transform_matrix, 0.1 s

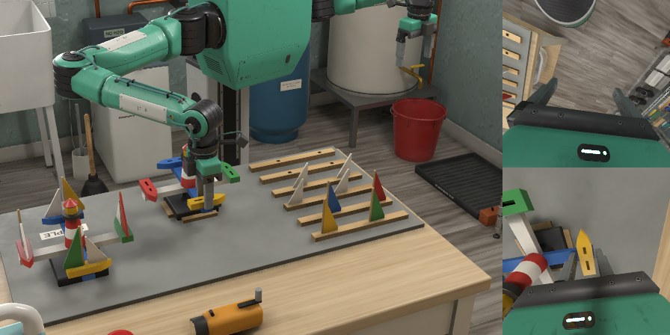R 520 -507 930, 1 0 -100, 97 -25 1, 38. L 470 261 1095, 0 1 -100, 0 100 1, 110. Base. Camera 1748 -1349 1833, -68 55 -48, 62 78 1
right matrix: 0.246 0.969 0.008 0.520 0.969 -0.246 0.004 -0.507 0.006 0.006 -1.000 0.930; gripper: 0.038
left matrix: -1.000 0.000 -0.003 0.470 0.000 1.000 0.007 0.261 0.003 0.007 -1.000 1.095; gripper: 0.110
base: 0.000 0.000 0.000

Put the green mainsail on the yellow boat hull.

right matrix: 0.246 0.969 0.006 0.520 0.969 -0.246 0.005 -0.506 0.006 0.005 -1.000 0.936
